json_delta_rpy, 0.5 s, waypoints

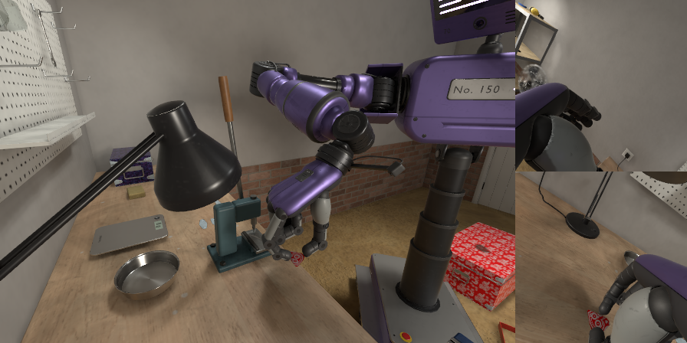R 723 -585 73, 4 1 -100, 56 -83 2, 15, tips 29 54 195, 30 111 197, 11 79 110, -18 75 98, -39 73 89. L 726 3 660, 24 -90 -35, -97 -23 -8, 168, tips 26 18 216, 37 -182 218, 7 -183 219, -22 -184 213, -49 -181 180. Camera 1214 -529 459, -90 -29 -32, -30 95 -1

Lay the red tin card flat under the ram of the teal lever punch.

{"right": {"position": {"x": -73.1, "y": 35.4, "z": 4.4}, "rotation": {"roll": 0.8, "pitch": 4.5, "yaw": -33.2}, "grip": 0.00, "thumb": {"thumb_x": 0.2, "thumb_y": 4.8, "thumb_z": -1.3}, "index": {"index_x": 0.7, "index_y": -4.7, "index_z": -1.7}, "middle": {"middle_x": 0.0, "middle_y": 0.0, "middle_z": -0.1}, "ring": {"ring_x": -0.3, "ring_y": 0.5, "ring_z": -0.4}, "little": {"little_x": 1.1, "little_y": -0.5, "little_z": -0.4}}, "left": {"position": {"x": -0.8, "y": -0.1, "z": -0.6}, "rotation": {"roll": 0.1, "pitch": 0.0, "yaw": 0.0}, "thumb": {"thumb_x": -0.1, "thumb_y": 0.0, "thumb_z": 0.0}, "ring": {"ring_x": -0.1, "ring_y": 0.0, "ring_z": 0.0}}}
